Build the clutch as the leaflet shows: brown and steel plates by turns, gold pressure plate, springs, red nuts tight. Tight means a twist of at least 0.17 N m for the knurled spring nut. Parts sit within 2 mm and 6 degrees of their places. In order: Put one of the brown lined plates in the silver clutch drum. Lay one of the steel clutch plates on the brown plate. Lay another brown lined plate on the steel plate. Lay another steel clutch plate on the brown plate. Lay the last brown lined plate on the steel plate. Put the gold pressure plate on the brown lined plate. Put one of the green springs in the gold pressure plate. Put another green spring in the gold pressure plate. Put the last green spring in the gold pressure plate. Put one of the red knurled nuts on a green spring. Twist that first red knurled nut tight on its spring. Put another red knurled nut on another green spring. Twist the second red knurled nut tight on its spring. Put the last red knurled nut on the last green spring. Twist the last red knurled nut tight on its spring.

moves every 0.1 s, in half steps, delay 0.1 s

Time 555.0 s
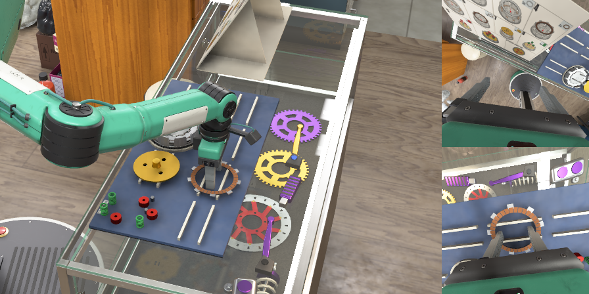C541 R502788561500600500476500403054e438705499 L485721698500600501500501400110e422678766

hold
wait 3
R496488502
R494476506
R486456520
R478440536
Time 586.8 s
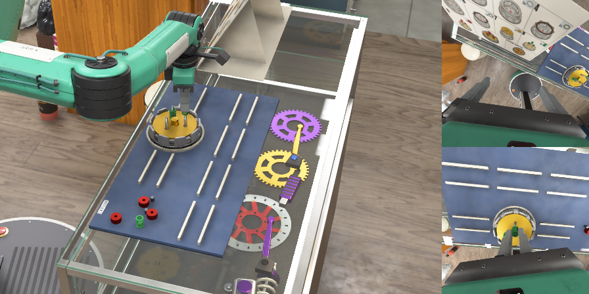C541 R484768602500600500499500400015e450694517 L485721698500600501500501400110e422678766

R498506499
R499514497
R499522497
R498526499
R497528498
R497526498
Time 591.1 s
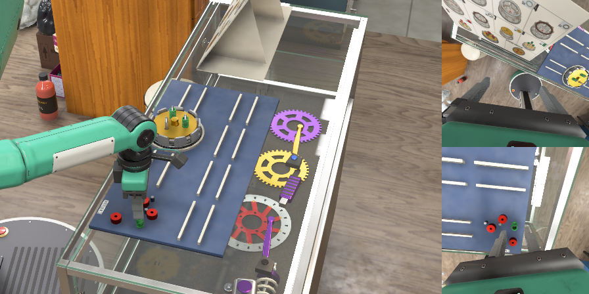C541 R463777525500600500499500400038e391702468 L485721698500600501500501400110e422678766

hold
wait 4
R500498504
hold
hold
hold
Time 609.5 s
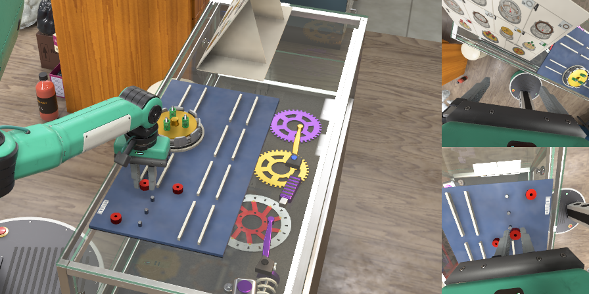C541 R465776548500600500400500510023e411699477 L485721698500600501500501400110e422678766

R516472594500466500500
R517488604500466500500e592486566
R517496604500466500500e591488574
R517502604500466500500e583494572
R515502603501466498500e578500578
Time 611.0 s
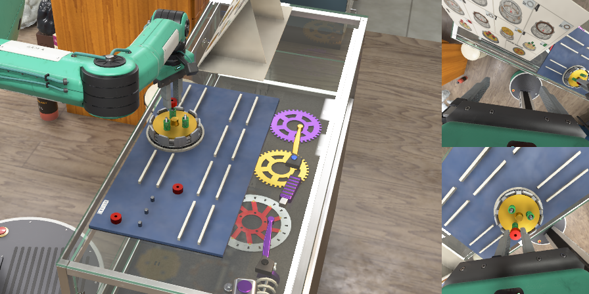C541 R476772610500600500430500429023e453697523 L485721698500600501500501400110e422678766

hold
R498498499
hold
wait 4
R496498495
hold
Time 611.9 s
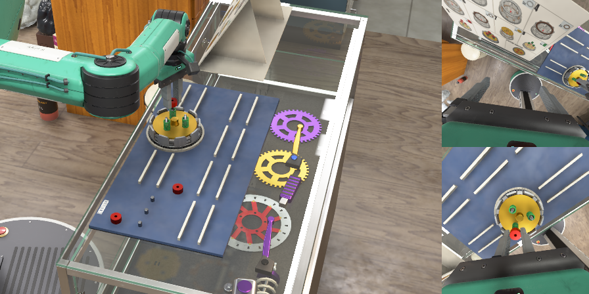C541 R476772610500600500430500428023e453697523 L485721698500600501500501400110e422678766

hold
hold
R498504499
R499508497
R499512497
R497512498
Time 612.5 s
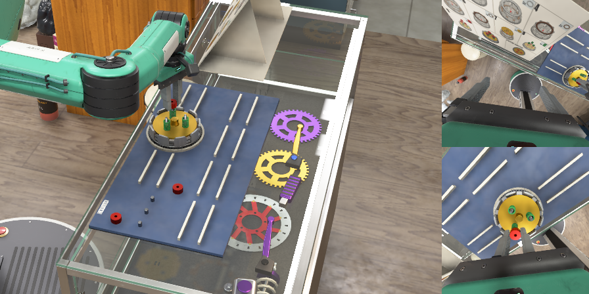C541 R476773610500600500430500428023e453698522 L485721698500600501500501400110e422678766

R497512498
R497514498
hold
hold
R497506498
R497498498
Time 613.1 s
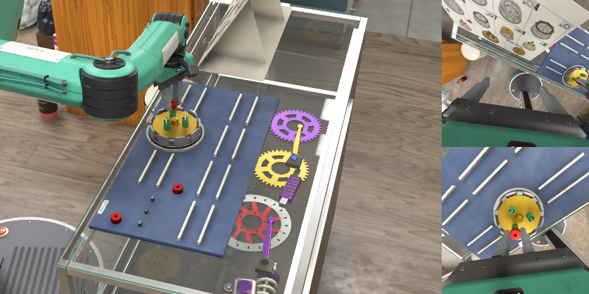C541 R476773610500600500430500428023e453698522 L485721698500600501500501400110e422678766

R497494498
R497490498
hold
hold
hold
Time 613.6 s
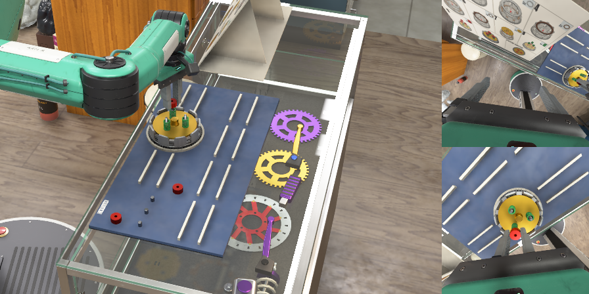C541 R476772610500600500430500428023e453697522 L485721698500600501500501400110e422678766

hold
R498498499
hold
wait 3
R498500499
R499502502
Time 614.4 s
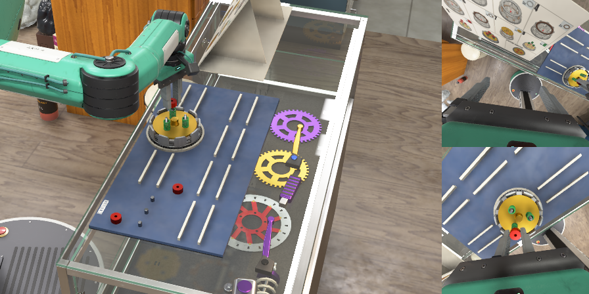C541 R476772610500600500430500428023e453697522 L485721698500600501500501400110e422678766

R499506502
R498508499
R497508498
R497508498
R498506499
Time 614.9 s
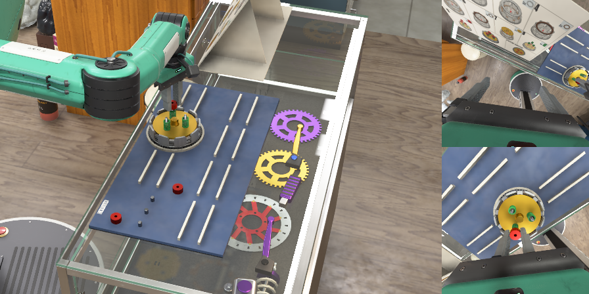C541 R476774610500600500430500428023e453698523 L485721698500600501500501400110e422678766

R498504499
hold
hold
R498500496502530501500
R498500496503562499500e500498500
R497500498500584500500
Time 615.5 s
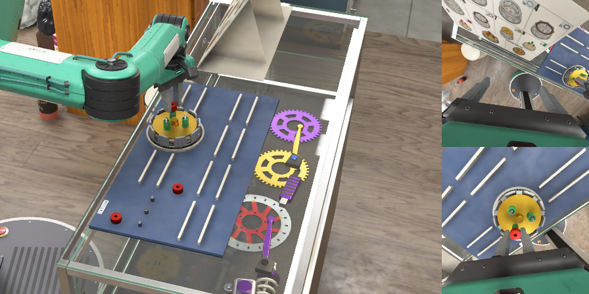C541 R476775610500600500420500440023e453698523 L485721699500600501500501400110e422677766

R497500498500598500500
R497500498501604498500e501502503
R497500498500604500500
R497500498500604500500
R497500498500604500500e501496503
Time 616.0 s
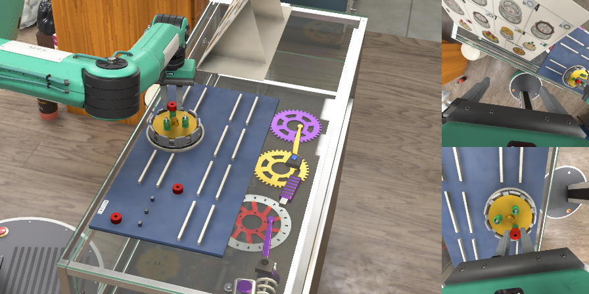C541 R476775610500600500401500516023e453698523 L485721699500600501500501400110e422677766

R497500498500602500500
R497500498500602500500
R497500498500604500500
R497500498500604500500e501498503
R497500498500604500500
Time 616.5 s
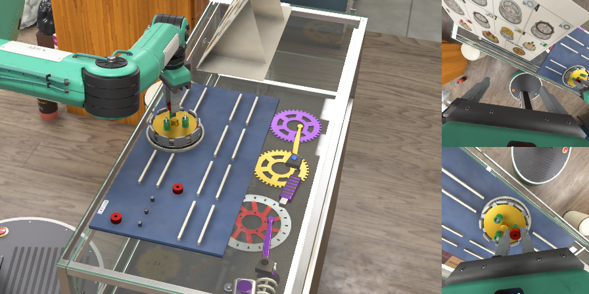C541 R476775610500600500467500594023e453697523 L485721699500600501500501400110e422678766

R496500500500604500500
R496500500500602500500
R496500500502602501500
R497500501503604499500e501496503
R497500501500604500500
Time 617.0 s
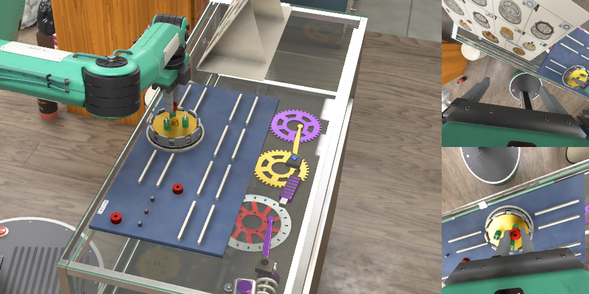C541 R476775610500600500550500587023e453698523 L485721698500600501499501400110e422678766

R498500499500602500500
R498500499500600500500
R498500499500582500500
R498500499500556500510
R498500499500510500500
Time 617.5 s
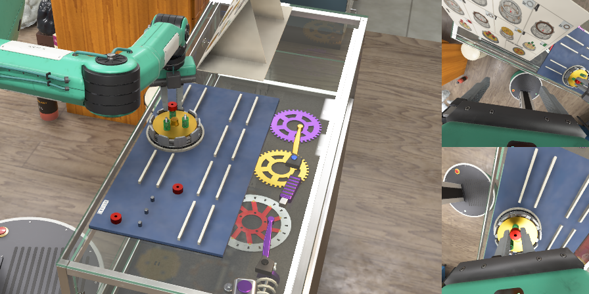C541 R476775611500600500600500510024e453697524 L485721698500600501500501400110e422678766

R498498499500464500500
R497498498501424498500e500496500
R497498498501400498500
R499498497500392500500
R499498497500390500500
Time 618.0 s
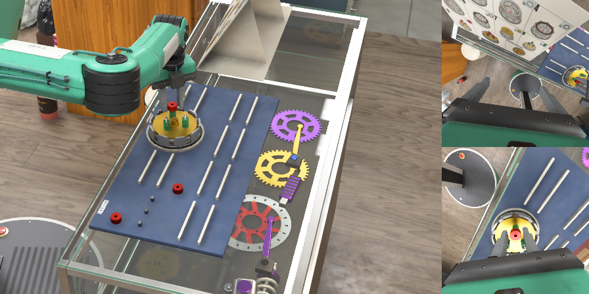C541 R476775611500600500580500560033e453697524 L485721698500600501500501400110e422678766

R499498497500390500500
R497500498500390500500
R497500498500390500500e501498503
R497498498501390498500
R498496499501390498500
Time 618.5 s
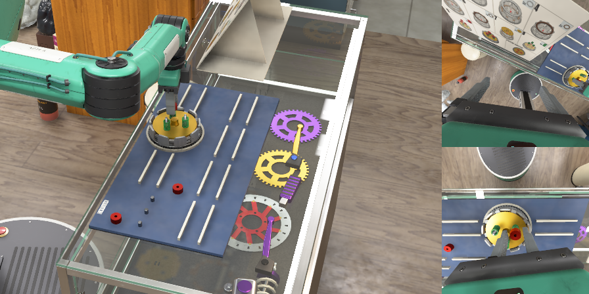C541 R476775610500600500490500600033e453697523 L485721698500600501500501400110e422678766

R498498499500390500500
R498500499498390499500
R498498499500388500500e502502504
R498498499500390500500
R497498498501390498500
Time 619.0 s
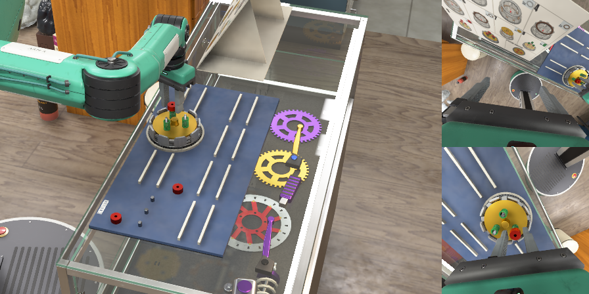C541 R476775610500600500409500542033e453698523 L485721698500600501499501400110e422677766

R497500498500390500500
R498498499500390500500e501498503
R498498499500390500500
R498498499500390500500
R497498498500390500500
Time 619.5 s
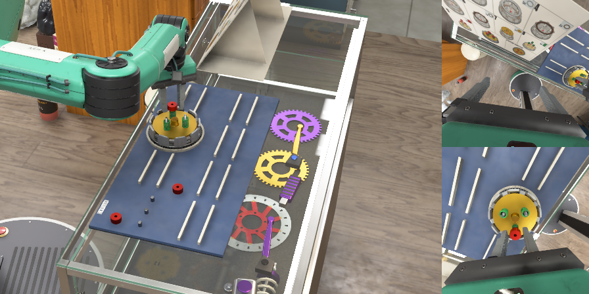C541 R476775611500600500417500444033e453698523 L485721699500600501500501400110e422678766

R497500498500390500500
R499498497500390500500e501498503
R499498497500390500500
R498498499501388498500
R497498498501388498500
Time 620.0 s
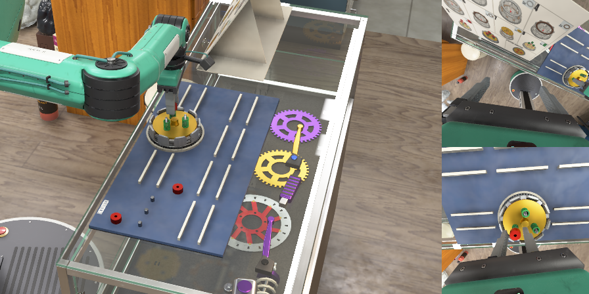C541 R476775610500600500505500400033e453699523 L485721698500600501500501400110e422678766

R497498498498390499500e502500504
R498500499498394499500
R498500499500414500500
R497500498500438500467
R498498499500468500500
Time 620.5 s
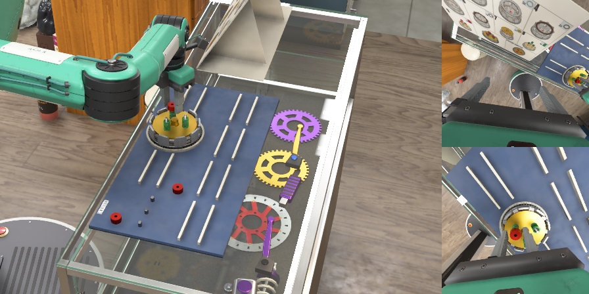C541 R476775610500600500582500443033e453699523 L485721698500600501500501400110e422678766

R498498499500492500500
hold
hold
hold
hold
R498498499500532500500
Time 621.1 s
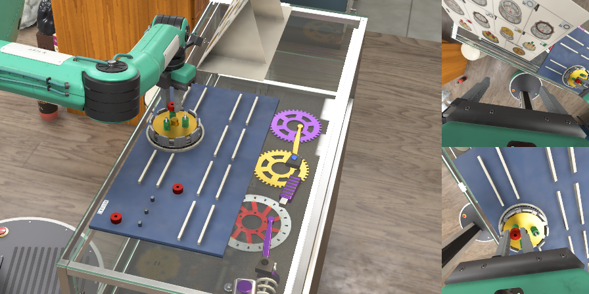C541 R476775610500600500587500450022e453699523 L485721698500600501500501400110e422678766

R498498499500566500500e501494503
R498498499500588500500
R498498499500602500500
R498498499500608500500
R498498499500608500500
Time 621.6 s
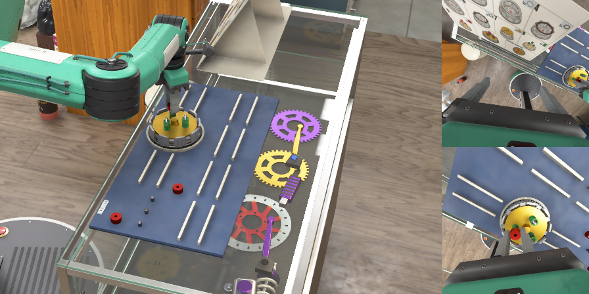C541 R476775610500600500523500403022e453699523 L485721698500600501500501400110e422678766

R498498499503608499500e500498500
R498498499501608498500
R498498499500608500500
R498498499502608501500
R498498499502608501500e500498500
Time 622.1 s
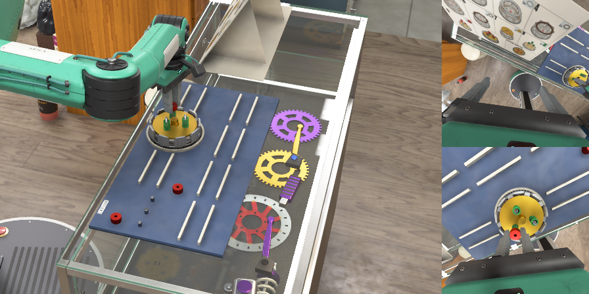C541 R476775610500600500430500429022e453699523 L485721698500600501500501400110e422678766

R498498499500608500500
R498498499501610498500
R498498499501610498500
R497498498500608500500e501498503
R497498498500608500500
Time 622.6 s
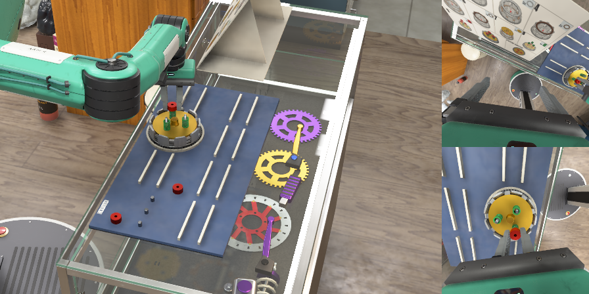C541 R476775610500600500401500512022e453699523 L485721698500600501500501400110e422678766

R497498498500608500500
R497498498500608500500e501496503
R497498498500608500500
R498498499500610500500
R497498498500610500500
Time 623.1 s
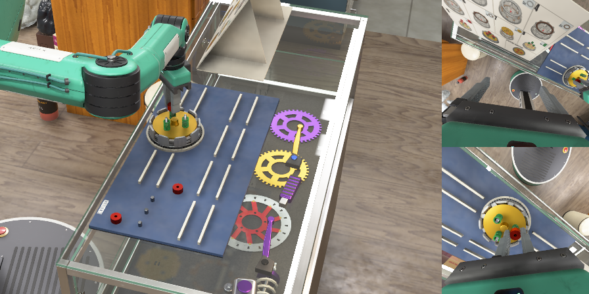C541 R476775610500600500467500595022e453698523 L485721698500600501500501400110e422678766

R497498498500608500500
R497498498502608501500e500496500
R497498498502608501500
R498498499500608500500
R498498499500610500500
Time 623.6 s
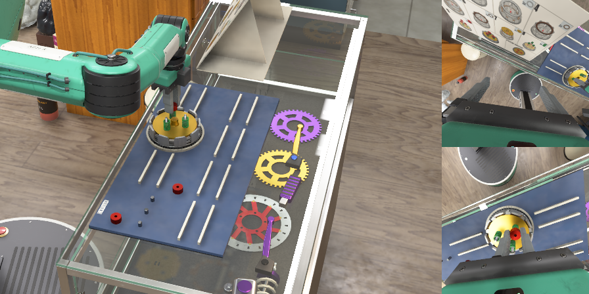C541 R476775610500600500563500578022e453697523 L485721698500600501500501400110e422678766

R498498499500610500500
R497498498500604500500e500496500
R497498498500586500500
R497498498500558500511
R498498499500510500500
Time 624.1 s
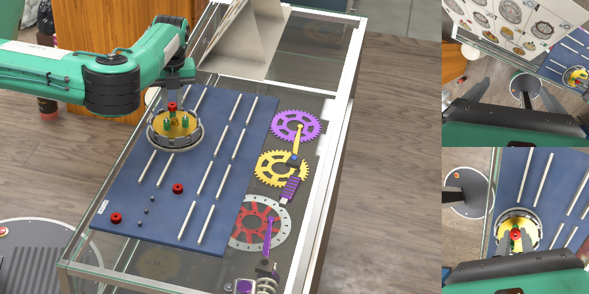C541 R476775610500600500600500510022e453697524 L485721699500600501500501400110e422678766

R498498499500464500500
R498498499500426500500
R497498498500402500500
R498498496500392500500e500498500
R498500496501390498500
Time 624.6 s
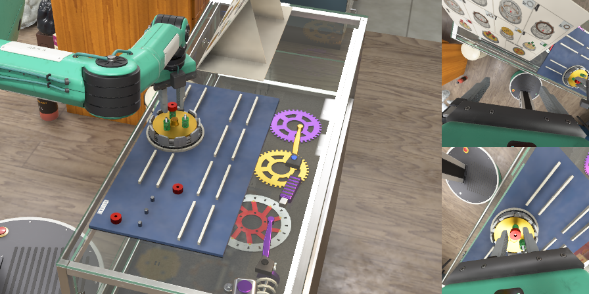C541 R476775610500600500574500567033e453697523 L485721698500600501500501400110e422678766

R498498499501390498500
R498498499500390500500
R498498499500390500500
R498500499500390500500e502502504
R498498499501390498500
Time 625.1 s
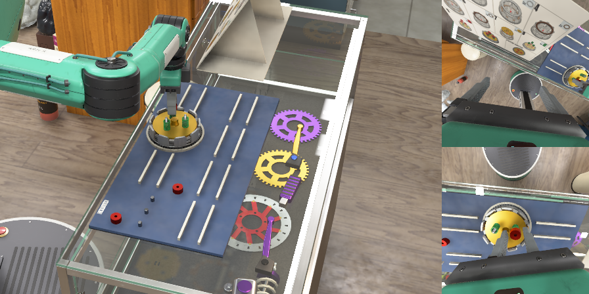C541 R476775610500600500491500600033e453698523 L485721698500600501500501400110e422678766

R497498498501388498500
R497500498500388500500
R498498499498390499500
R498498499500390500500e501496503
R497498498500390500500
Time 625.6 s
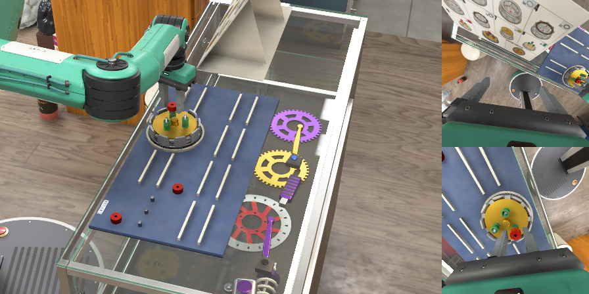C541 R476776610500600500406500533033e453698523 L485721698500600501500501400110e422678766

R498498499501390498500
R498498499500390500500
R497498498500390500500
R497498498500390500500e501498503
R498498499500390500500
